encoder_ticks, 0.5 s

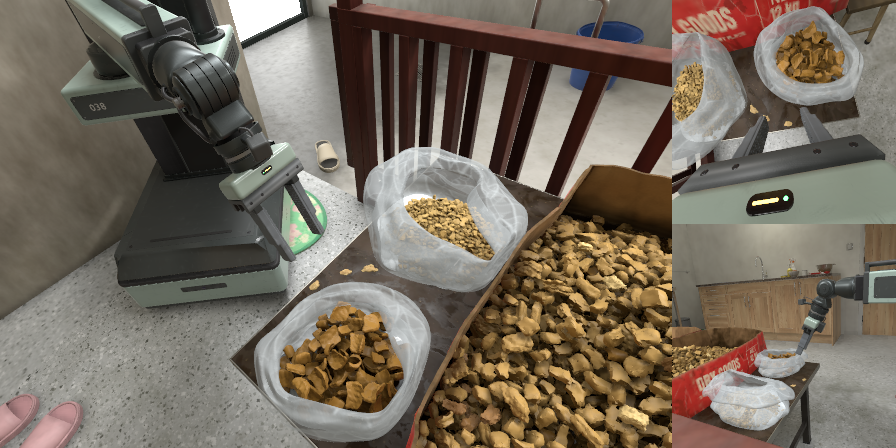R joints -35 10 6 -65 167, 557 388 140, 29 32 -90, 73 -68 -1, 56. Torso joints 322. Camera 956 472 582, -69 -5 -72, 6 99 -12
1646,10,2113,1308,3952,56,322

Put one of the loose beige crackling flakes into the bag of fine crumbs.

1647,6,2117,1320,3949,56,264
